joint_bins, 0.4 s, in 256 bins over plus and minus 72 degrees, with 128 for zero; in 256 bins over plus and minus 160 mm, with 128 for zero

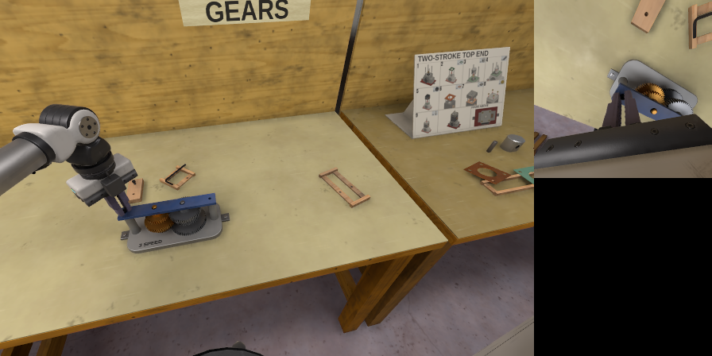R joints -67 104 88 101 76 89 -67, 726 133 104, 0 0 -100, 54 -84 0, 8. Torso joints 598. Base. Camera 246 -32 555, 67 -28 -68, -39 -92 0

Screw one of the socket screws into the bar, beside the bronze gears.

128 123 124 128 132 133 212 1 128 128 128 128
